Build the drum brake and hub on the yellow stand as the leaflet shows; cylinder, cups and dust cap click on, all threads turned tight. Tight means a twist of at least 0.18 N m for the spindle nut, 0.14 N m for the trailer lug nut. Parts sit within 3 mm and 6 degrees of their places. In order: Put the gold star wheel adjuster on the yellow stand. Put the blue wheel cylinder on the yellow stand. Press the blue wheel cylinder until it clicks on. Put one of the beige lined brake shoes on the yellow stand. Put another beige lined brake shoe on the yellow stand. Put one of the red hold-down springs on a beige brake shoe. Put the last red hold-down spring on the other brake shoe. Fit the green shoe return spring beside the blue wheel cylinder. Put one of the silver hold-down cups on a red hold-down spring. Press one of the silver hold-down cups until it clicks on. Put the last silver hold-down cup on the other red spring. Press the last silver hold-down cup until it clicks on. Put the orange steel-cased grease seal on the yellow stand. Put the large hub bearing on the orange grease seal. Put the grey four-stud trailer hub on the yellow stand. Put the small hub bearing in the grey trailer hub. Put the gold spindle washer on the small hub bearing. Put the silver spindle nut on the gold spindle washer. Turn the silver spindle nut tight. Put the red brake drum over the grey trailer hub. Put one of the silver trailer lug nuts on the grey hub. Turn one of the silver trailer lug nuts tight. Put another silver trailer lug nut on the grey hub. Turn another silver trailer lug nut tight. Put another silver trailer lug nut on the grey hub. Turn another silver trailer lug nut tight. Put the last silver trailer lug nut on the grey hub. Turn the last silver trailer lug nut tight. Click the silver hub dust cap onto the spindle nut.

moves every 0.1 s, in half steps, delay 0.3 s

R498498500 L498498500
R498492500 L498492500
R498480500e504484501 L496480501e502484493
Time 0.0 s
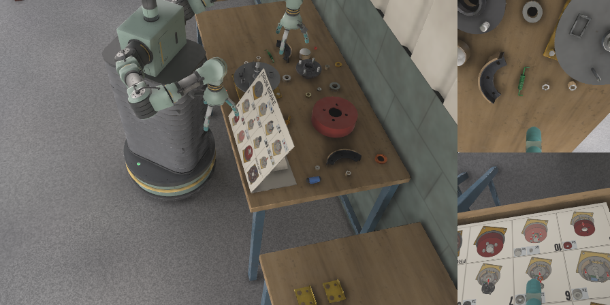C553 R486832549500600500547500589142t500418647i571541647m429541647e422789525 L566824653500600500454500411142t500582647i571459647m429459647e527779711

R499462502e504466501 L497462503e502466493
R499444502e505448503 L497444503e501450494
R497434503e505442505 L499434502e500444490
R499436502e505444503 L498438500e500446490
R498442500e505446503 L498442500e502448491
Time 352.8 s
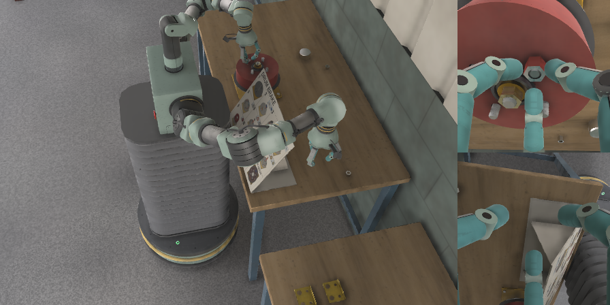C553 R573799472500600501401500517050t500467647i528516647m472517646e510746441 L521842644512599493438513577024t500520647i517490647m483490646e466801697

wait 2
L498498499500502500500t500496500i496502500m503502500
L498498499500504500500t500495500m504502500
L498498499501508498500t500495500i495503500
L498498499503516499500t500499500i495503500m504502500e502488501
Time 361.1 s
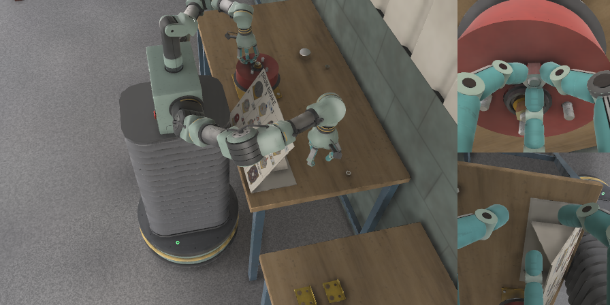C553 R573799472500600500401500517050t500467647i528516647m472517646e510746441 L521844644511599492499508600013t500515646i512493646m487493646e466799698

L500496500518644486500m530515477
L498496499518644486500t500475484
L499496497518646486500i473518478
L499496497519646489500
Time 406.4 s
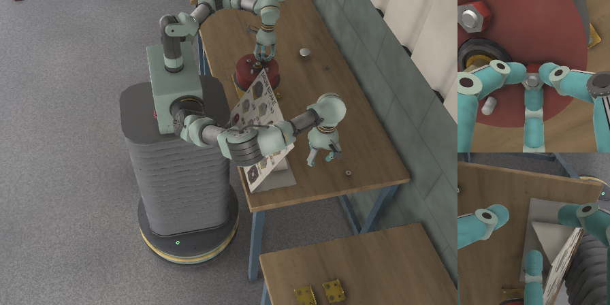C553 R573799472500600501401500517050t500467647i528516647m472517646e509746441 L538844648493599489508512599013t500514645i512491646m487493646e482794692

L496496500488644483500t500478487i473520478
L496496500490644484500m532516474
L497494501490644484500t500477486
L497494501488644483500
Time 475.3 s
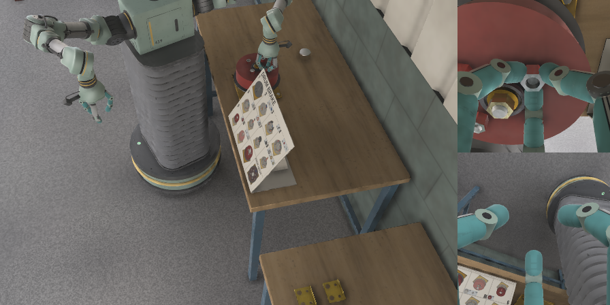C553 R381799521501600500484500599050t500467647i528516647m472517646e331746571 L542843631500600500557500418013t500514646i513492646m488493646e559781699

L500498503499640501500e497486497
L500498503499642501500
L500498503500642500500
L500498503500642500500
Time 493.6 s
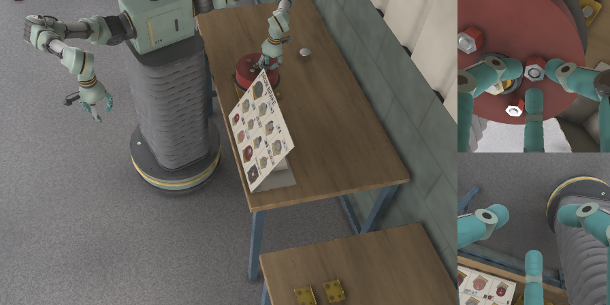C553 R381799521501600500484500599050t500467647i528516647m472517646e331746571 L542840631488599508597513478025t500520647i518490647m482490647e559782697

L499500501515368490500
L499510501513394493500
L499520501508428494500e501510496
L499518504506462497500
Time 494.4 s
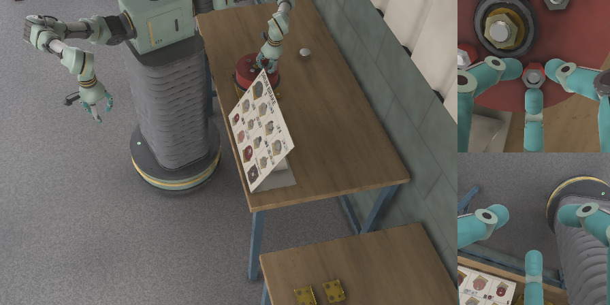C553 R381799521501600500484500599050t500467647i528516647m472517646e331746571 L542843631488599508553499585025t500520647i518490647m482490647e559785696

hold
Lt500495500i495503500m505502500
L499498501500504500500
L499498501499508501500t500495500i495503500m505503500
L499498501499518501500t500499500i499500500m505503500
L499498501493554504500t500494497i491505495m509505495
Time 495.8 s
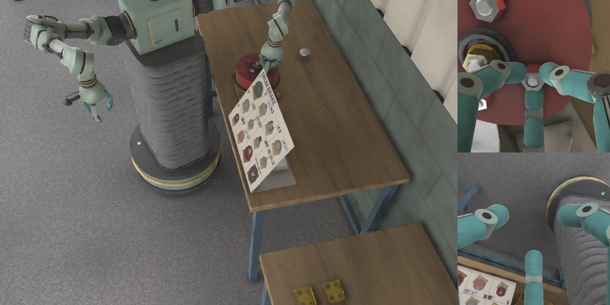C553 R381799521501600500484500599050t500467647i528516647m472517646e331746571 L542844631488599508599511512014t500514646i513491646m487493646e559784697

L499496501482644510500i483514488
L499496501483644511500t500487493
L499496501483644511500e497482494
L499496501483644511500
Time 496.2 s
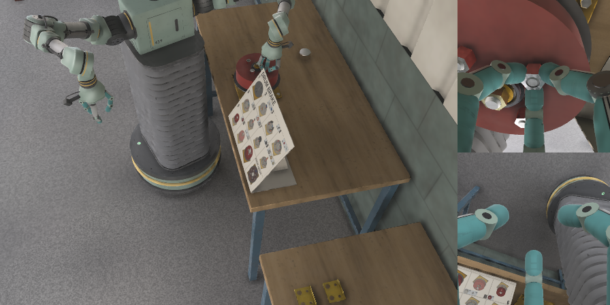C553 R381799521501600500484500599050t500467647i528516647m472517646e331746571 L542844631488599508572514432013t500514646i512491646m487493647e559782696

L499496501482644513500
L499496501483644511500t500484492i482515488m523510485
L499496501483644511500t500483491i481515487m524510484
L499496501483646511500
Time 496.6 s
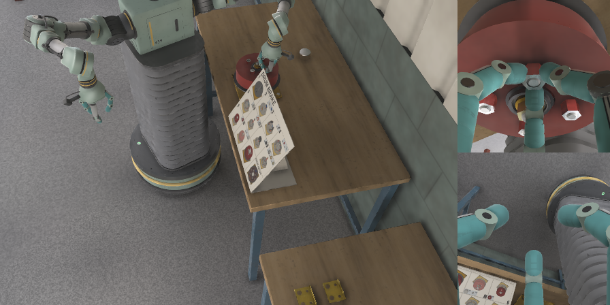C553 R381799521501600500484500599050t500467647i528516647m472517646e331746571 L542844631489599508485506401013t500515646i512492645m487493647e559779696

L499496501485646513500
L499496501485644513500
L499496501483644511500e497484494
L499496501483644511500
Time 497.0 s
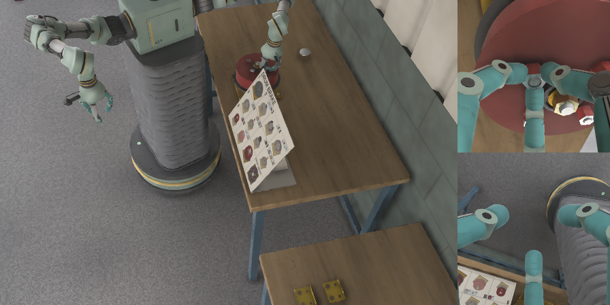C553 R381799521501600500484500599050t500467647i528516647m472517646e331746571 L542844631489599508415495447013t500515646i512493645m487493646e558778696

L497496503483644511500
L497496503485644513500i482514488m523509486
L497496503485636513500
L497496503489598509500
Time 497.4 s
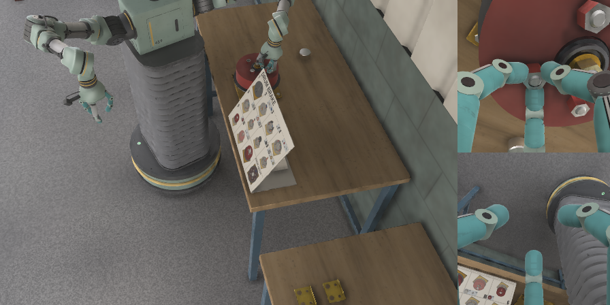C553 R381799521501600500484500599050t500467647i528516647m472517646e331746571 L542844631489599507405487530013t500516646i512494645m488494646e558776696

hold
L497496503499518501500i479513487m521510487
hold
hold
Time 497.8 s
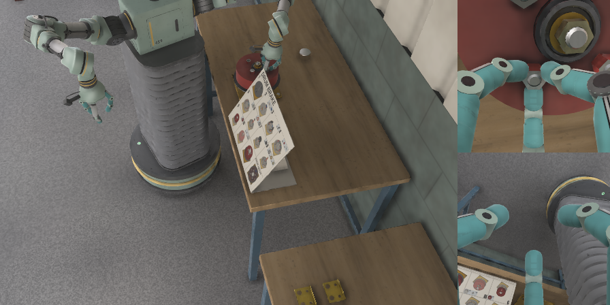C553 R381799521501600500484500599050t500467647i528516647m472517646e331746571 L542844631488599507449488585013t500515646i514494646m489493645e558776696

hold
L497496503501496501500t500490495i489507494m510506494
L497494503503492500500t500501500i499500500m501500500
L497482503504478499500t500502500i501499500m499499500
L497472503506458497500t500503500i502499500m498499500
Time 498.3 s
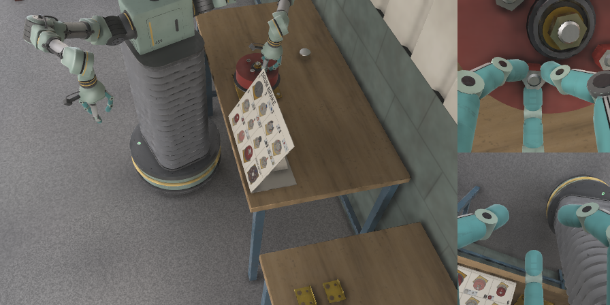C553 R381799521501600500484500599050t500467647i528516647m472517646e331746571 L542844631488599507453488587013t500515646i514494646m489493645e558776696

L499474501508420494500t500503500i502499499m498500499
L499484501513386490500e500496497
L500494500517364489500i502498500m498499500e501502496
L500498500517356489500m497499501
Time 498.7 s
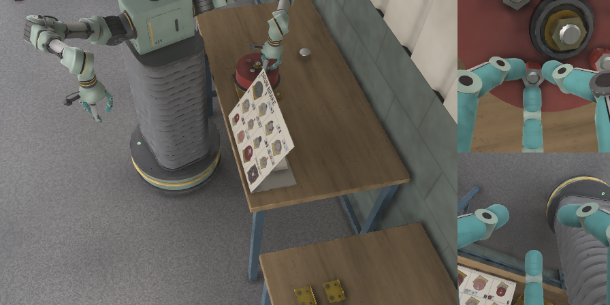C553 R381799521501600500484500599050t500467647i528516647m472517646e331746571 L542841631488599508439486578019t500518647i516493647m487491646e558775696

L499498501517352489500
L500498503517350489500i500499500
L500498503517350489500e501506496
L500498503517352489500
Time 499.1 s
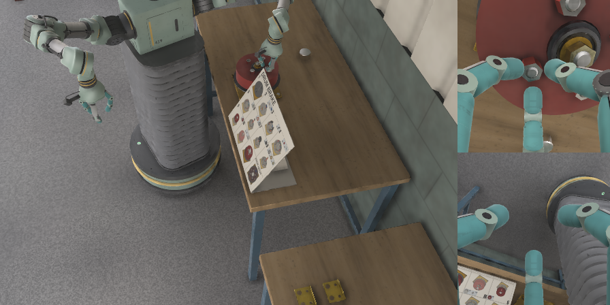C553 R381799521501600500484500599050t500467647i528516647m472517646e331746571 L542840631488599508401487510023t500520647i518491646m484490646e558776696

L499498501517352489500
L497498503517352489500
L499498501517350489500
L499498501520350489500
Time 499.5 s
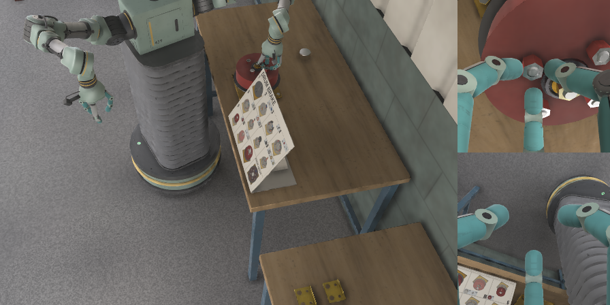C553 R381799521501600500484500599050t500467647i528516647m472517646e331746571 L542840631488599508429497429024t500520647i518490646m483490646e558777697

L499496501520350489500e501504493
L499498501517352489500
L499498501517352489500
L500498503517352489500
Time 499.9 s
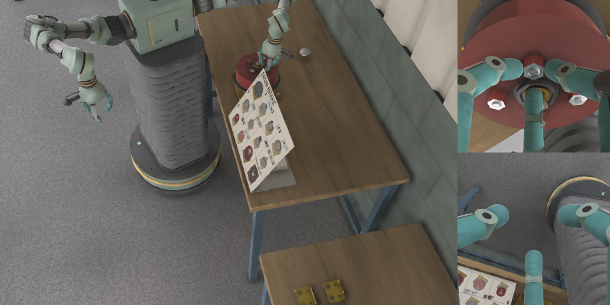C553 R381799521501600500484500599050t500467647i528516647m472517646e331746571 L542840631488599508499507400024t500520647i518490646m483490646e559779697

L500496503517350489500
L499498501518350487500
L497498503518352490500e501506493
L499498501518352490500
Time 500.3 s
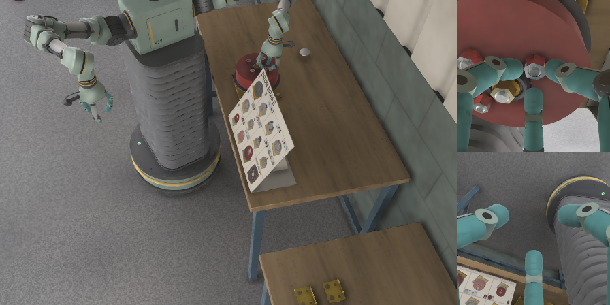C553 R381799521501600500484500599050t500467647i528516647m472517646e331746571 L542840631488599508577514437024t500520647i518490646m483490646e559781697

L499498501517352489500
L499500501517356489500
L499510501514386491500
L499520501508422494500
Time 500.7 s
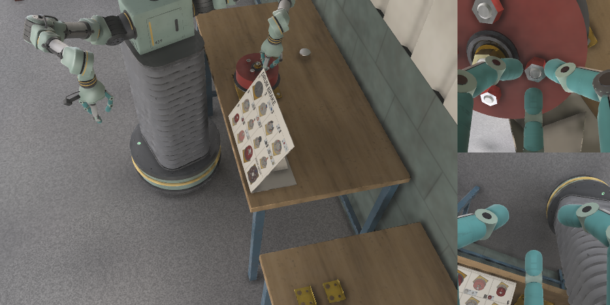C553 R381799521501600500484500599050t500467647i528516647m472517646e331746571 L542840631488599508597510521024t500520647i518490646m483490646e559782697

L499518501506460497500
hold
hold
hold
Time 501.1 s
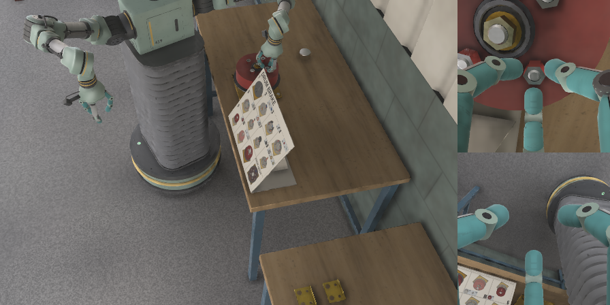C553 R381799521501600500484500599050t500467647i528516647m472517646e331746571 L542843631488599508557501582024t500520647i518490646m483490646e560785696

hold
Lt500495500i496502500m504502500
L500498503499502499500
L500498503499504499500t500495500i496502500m504502500
L499498501499510501500t500500499i496502500m501501500
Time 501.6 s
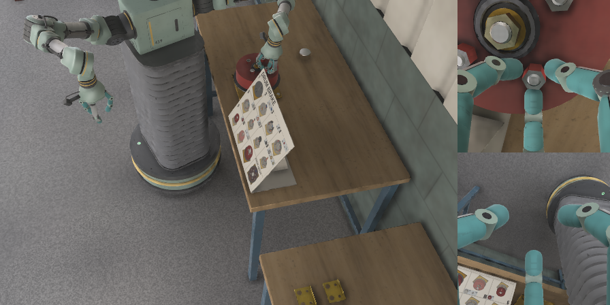C553 R381799521501600500484500599050t500467647i528516647m472517646e331746571 L542843631488599508554500584022t500519647i517491646m484490646e560786696

L499498501497520503500t500495498i494503497m506504497
L499498501496538504500t500485492i482510488m518511488
L499498501492574506500t500476487i473515480m528516480
L499498501486610509500t500482490i479513485m523512485e499486496
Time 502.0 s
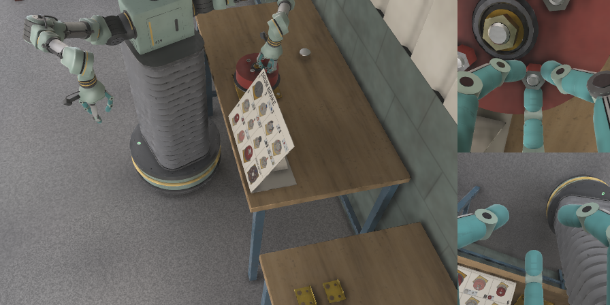C553 R381799521501600500484500599050t500467647i528516647m472517646e331746571 L542843631488599508557500582017t500516647i514492647m486491647e560786696

L499498501482636510500
L499496501482646510500i480514486
L499496501482648510500t500482490i478515484m524513484
L499496501483648511500t500481489i477516483m525514482
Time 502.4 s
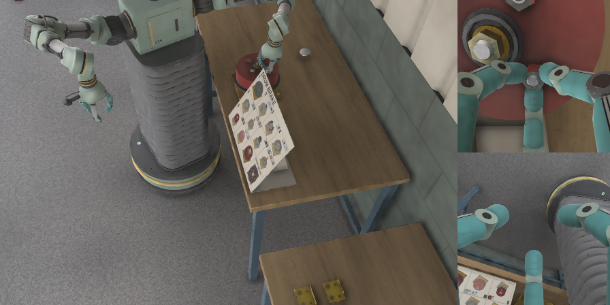C553 R381799521501600500484500599050t500467647i528516647m472517646e331746571 L542844631488599508588507548013t500514646i512492646m487493646e559785696

L499496501483648511500t500480488i476517481m527515480
L499496501483648511500t500481490i477516483m526514482e499486496
L497496503482648513500t500483491i479516485m525513483
L497496503482648513500t500484492i481515486m524512484
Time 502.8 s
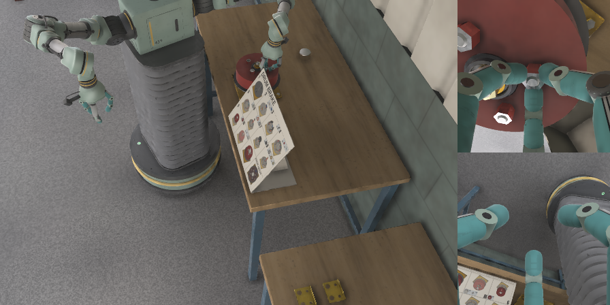C553 R381799521501600500484500599050t500467647i528516647m472517646e331746571 L542844631489599508592514463013t500513645i512492646m487492646e559783696

L497496503482648513500t500483491i480516485m525513482
L497498503483648511500e499488496
L497498503483648511500t500480488i477517482m528514479
L497498503483648511500t500477486i475518480m531516476
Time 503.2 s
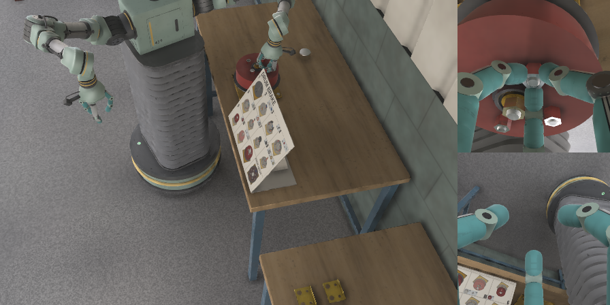C553 R381799521501600500484500599050t500467647i528516647m472517646e331746571 L542844631489599508518510402013t500514646i512492645m487492646e559781696

L497498503485648513500t500476485i474518479m532516474
L497496503485648513500e499486496
L499496504485646513500
L500496503482646513500
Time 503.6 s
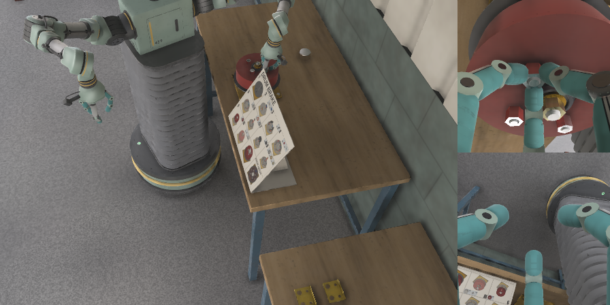C553 R381799521501600500484500599050t500467647i528516647m472517646e331746571 L542844631489599508436499424012t500514646i511493645m487493646e559779696

L500496503482648513500
L500496503482648513500
L499496504483648511500e497486492
L499496504485640510500i474518480m531515476
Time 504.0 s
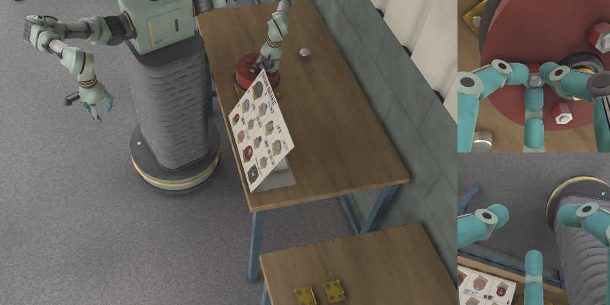C553 R381799521501600500484500599050t500467647i528516647m472517646e331746571 L542844631489599508401489490012t500514646i512493644m487493646e558777696

L499496504489600509500
L500498503494554506500t499475485i478522481m533512476
L501498504t499475485i480524481m535509476
hold
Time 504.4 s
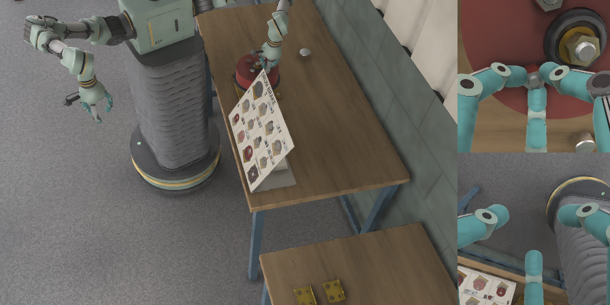C553 R381799521501600500484500599050t500467647i528516647m472517646e331746571 L542844631489599507432487572013t500514646i508489644m485497645e558775696

Lt499475484i482526481m536508475
hold
L501498504500508500500t499475484i482527481m536507475
L501498504499520501500t499475484i483528481m537506475
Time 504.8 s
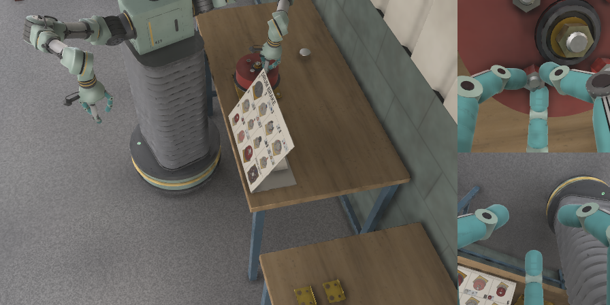C553 R381799521501600500484500599050t500467647i528516647m472517646e331746571 L541844631488599507439487578013t500514646i508489644m485497645e558775696

L501498504499526501500t499475484
Lt498475484i483529480m537506475
Lt498475484i483530480m537505475
Lt498475484i484531480
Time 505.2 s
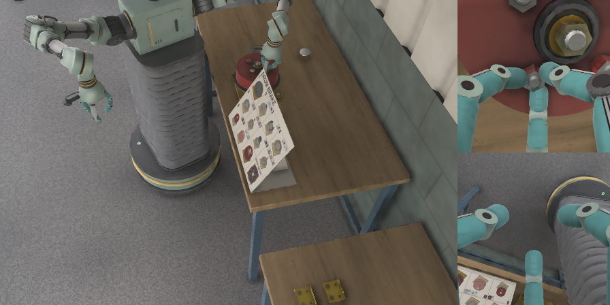C553 R381799521501600500484500599050t500467647i528516647m472517646e331746571 L541844631488599508443487581013t500514646i508489644m485497645e558775696

Lt498475484i484532479m538504475
Lt498475484
Lt499480489i485526485m531506481
L501498501t500493497i494507497m510502496
